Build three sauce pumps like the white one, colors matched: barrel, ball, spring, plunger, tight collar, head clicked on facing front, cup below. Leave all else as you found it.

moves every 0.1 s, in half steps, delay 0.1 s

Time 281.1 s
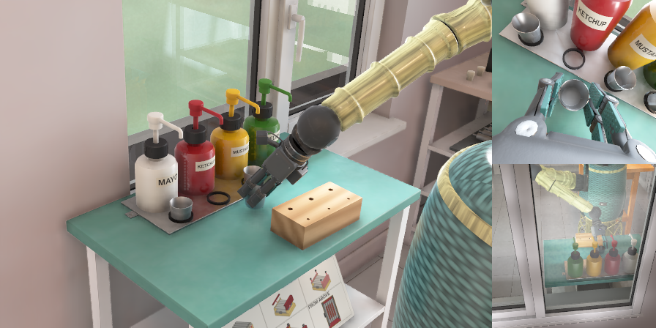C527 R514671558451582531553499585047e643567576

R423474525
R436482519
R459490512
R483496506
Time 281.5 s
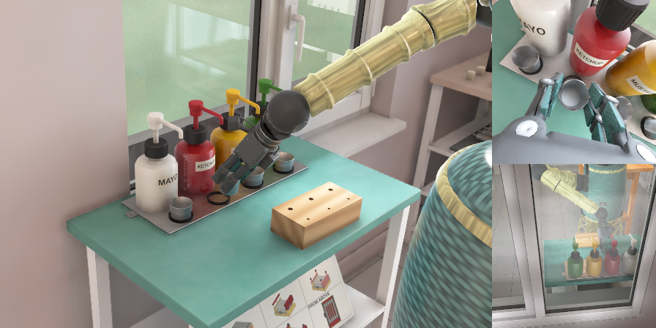C527 R500666562452582530553499585047e632565574

hold
hold
hold
R493504505
R486510512
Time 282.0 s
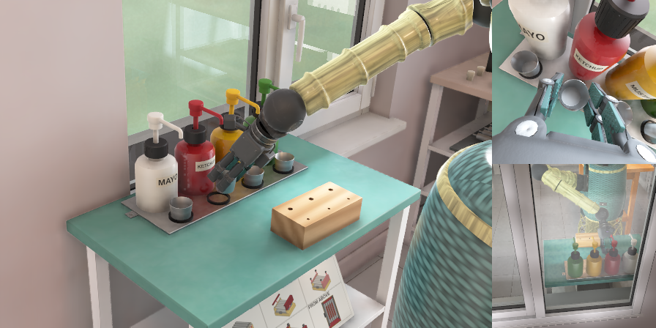C527 R498666563451582531553500585047e630565574

R484520512e487520510
R488528512500500502500
R493528507
R496522501
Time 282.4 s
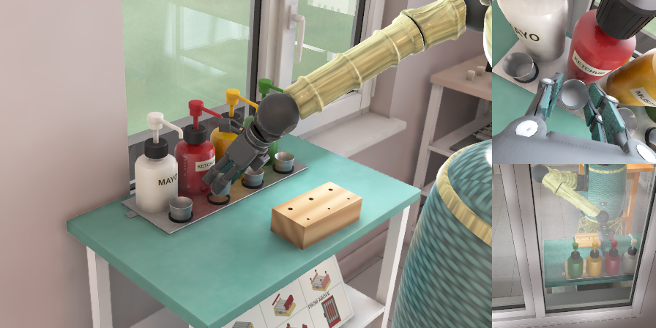C527 R496670565451582531553500585047e628568575

R498516498
R500514500
hold
hold
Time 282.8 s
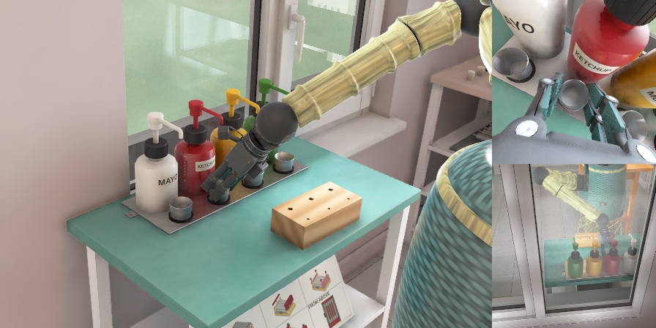C527 R495674566451582531553500585047e626571576

hold
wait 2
R500500498500500500518
hold
hold
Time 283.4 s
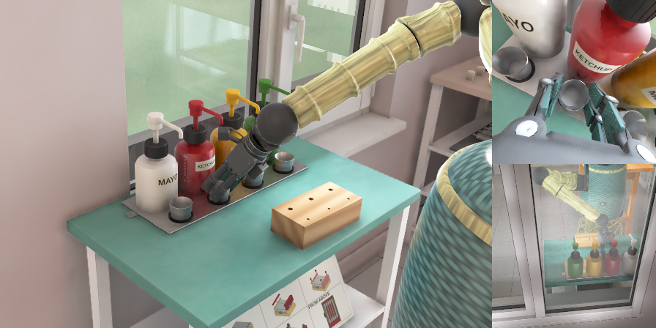C527 R495674565451581531553500585052e626571576

R500500500
R504494497
R509484495
R520464487
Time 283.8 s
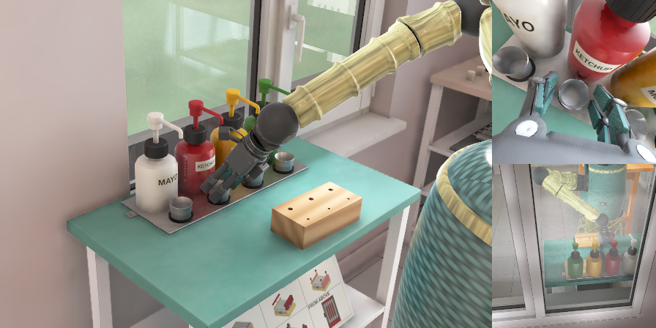C527 R496674565451582531553500585065e626571576

R533442477
R544426472500502500505e554456482
R550416467e562454479
R550418469500500498509e563454477
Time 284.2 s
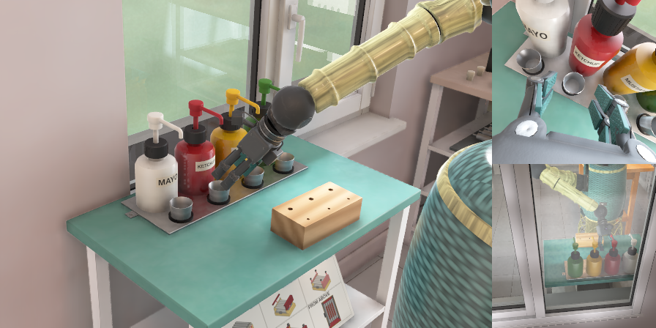C527 R503661560451581531553500585071e635563574

R546420469e561456475
R537434475
R526456484
R515478492
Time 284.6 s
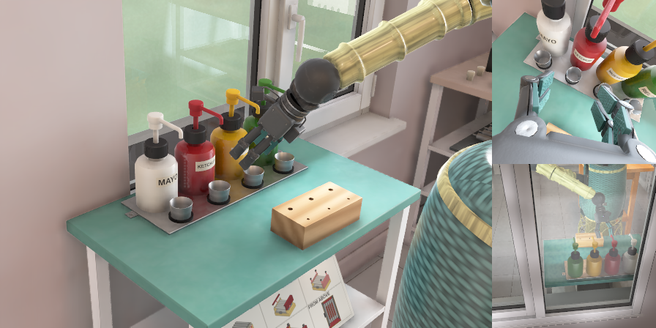C527 R512645554451581531553500585077e647555569

hold
R500498498500500500503
hold
hold
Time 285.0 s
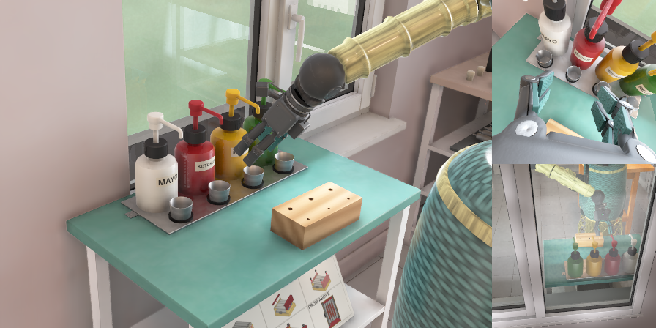C527 R514644554451582531553500585081e650553568

hold
hold
hold
hold
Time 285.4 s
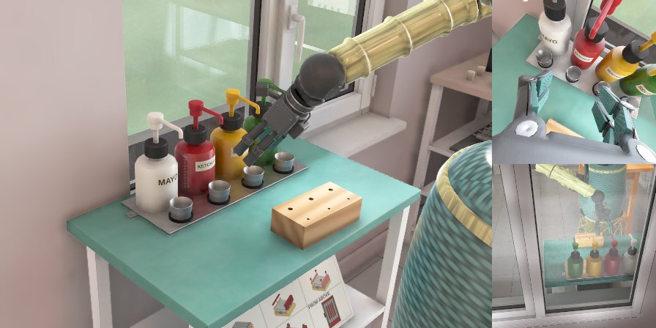C527 R514644554451582531553500585080e650553568

hold
hold
hold
hold
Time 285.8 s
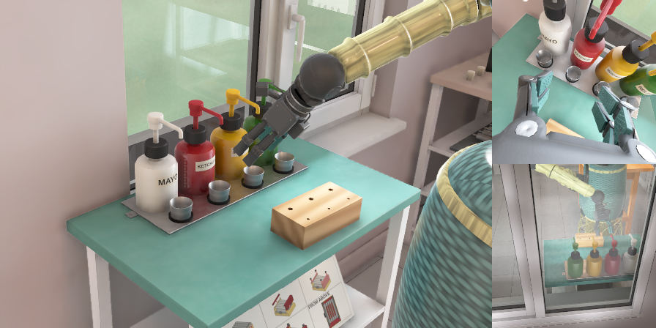C527 R514644554451582531553500585080e650553568

done
